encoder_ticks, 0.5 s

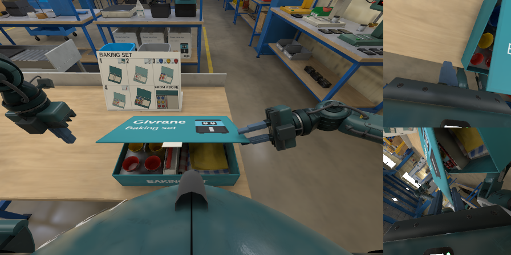R joints 70 77 -87 118 -29 49 -147, 356 -148 226, -4 93 -35, -50 -33 -80, 24. L joints 104 82 -100 121 -86 91 -141, 358 358 213, 0 -1 -100, 1 -100 1, 0. Torso joints 424. Base. Head 0 49. Camera 107 0 549, 66 0 -75, 0 -100 0
2839,2918,1063,3389,1720,2601,370,24,3226,2981,909,3425,1067,3087,448,0,424,0,0,2048,2048,2603

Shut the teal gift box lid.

2790,2938,1046,3434,1636,2529,270,27,3226,2981,909,3425,1067,3086,448,0,424,0,0,2048,2050,2603
